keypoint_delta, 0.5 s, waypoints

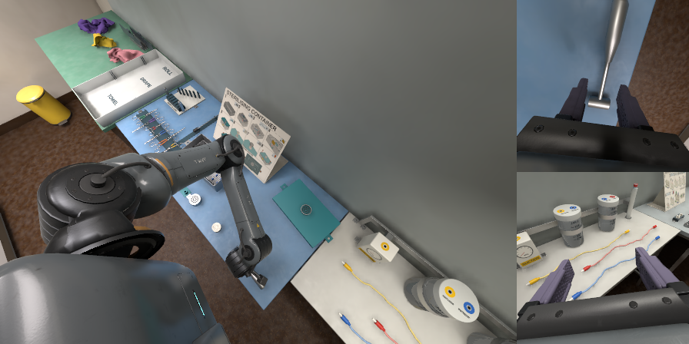R 276 647 -271, 94 35 4, 12 -21 -97, 94. L -55 848 18, 0 100 1, -74 0 -67, 45. Base. Head 57 64. Camera 927, 0 90 45, 100 0 0

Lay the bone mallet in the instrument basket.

R500500500499500501500500501 L503552493499500497499501497 B500500500 E500500
